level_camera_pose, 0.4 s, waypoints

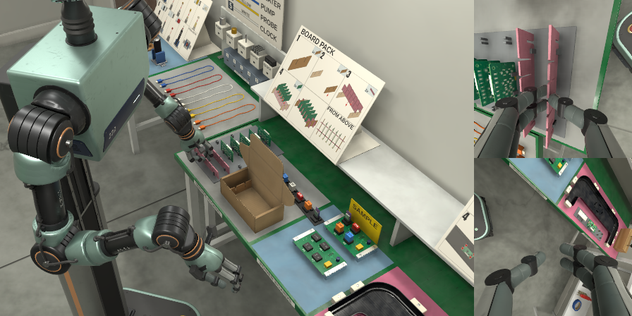R -24 1050 733, 49 87 2, 83 -46 -31, 20, tips 0 -19 145, 12 18 146, -12 18 146. L -126 1302 1453, 32 93 19, -79 37 -48, 0, tips 0 2 142, 12 -13 148, -12 -13 148. Base. Camera 1341, 0 67 75, 100 0 0
R494762433549587502583454469020t500500500i500500500m500500500 L469826613532593519421537452000t500500500i500500500m500500500 B500500500

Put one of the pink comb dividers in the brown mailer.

L469822613t500490495i500509497m500509496
